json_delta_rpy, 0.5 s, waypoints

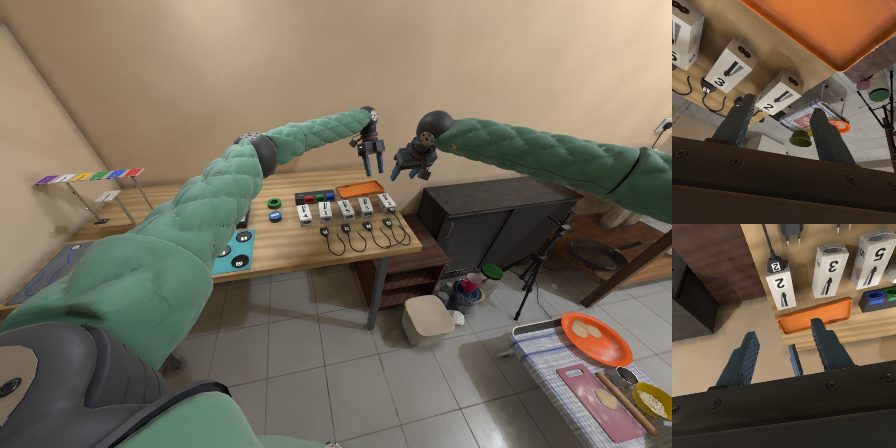R 867 92 189, 41 29 -86, -58 81 0, 58. L 997 216 119, -30 -35 -89, 86 -50 -10, 61. Camera 146 34 548, 71 30 -64, 39 -92 0

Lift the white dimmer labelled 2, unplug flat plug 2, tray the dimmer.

{"right": {"position": {"x": -0.2, "y": 0.1, "z": -0.5}, "rotation": {"roll": -0.2, "pitch": 0.3, "yaw": 0.3}}, "left": {"position": {"x": 1.5, "y": -28.4, "z": -38.0}, "rotation": {"roll": -5.1, "pitch": -2.8, "yaw": -20.4}}}
